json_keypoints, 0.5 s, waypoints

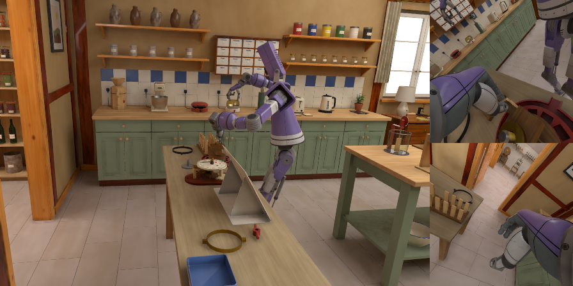R 372 -399 373, 0 0 -100, 97 26 0, 56, tips 15 11 125, 24 82 125, 6 82 125, -10 40 66. L 389 201 151, -2 -6 -100, 13 99 -6, 0, tips 15 -37 125, 16 -56 126, 6 -45 62, -10 -43 56. Base. Camera 100 2430 779, 14 -95 -27, -99 -16 5
{"right": {"points": [371.7, -399.1, 493.1, 335.1, -409.4, 373.1, 408.5, -389.6, 373.1], "thumb": [14.8, 11.0, 124.5], "index": [23.9, 82.1, 125.0], "middle": [6.2, 82.0, 124.9], "ring": [-9.9, 40.4, 66.0]}, "left": {"points": [390.8, 208.3, 270.5, 390.1, 211.2, 150.1, 387.5, 191.4, 151.3], "thumb": [15.5, -36.8, 124.5], "index": [16.1, -55.6, 125.6], "middle": [6.5, -45.2, 62.5], "ring": [-10.1, -42.8, 55.8]}, "base": [0.0, 0.0, 0.000]}

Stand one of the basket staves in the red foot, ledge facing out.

{"right": {"points": [371.7, -399.4, 493.3, 335.0, -409.8, 373.3, 408.7, -389.9, 373.3], "thumb": [15.0, 11.6, 124.7], "ring": [-9.9, 40.7, 64.9]}, "left": {"points": [390.3, 209.9, 262.2, 390.3, 211.3, 141.8, 387.5, 191.2, 143.2], "thumb": [15.5, -35.8, 124.5], "index": [16.0, -55.7, 125.6], "middle": [6.4, -45.2, 62.3], "ring": [-10.0, -42.0, 56.3]}, "base": [-0.6, 0.7, 0.000]}
